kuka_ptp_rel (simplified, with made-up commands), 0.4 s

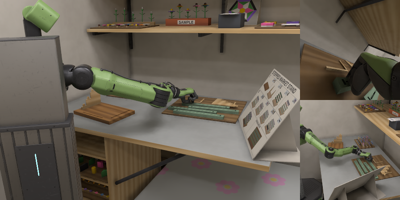R joints -5 71 80 -64 89, 425 -745 22, 14 -53 -84, 22 -81 55, 0, tips 21 45 80, 18 44 123, 6 43 74, -10 40 66. Torso joints 531. Base. Camera -1161 -301 559, 95 -11 -30, -13 -99 -3

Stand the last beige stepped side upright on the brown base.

PTP_REL {A1 -3.94, A2 0.92, A3 8.39, A4 -14.25, A5 5.91}
SET_index({index_x -0.3, index_y 3.8, index_z 1.2})
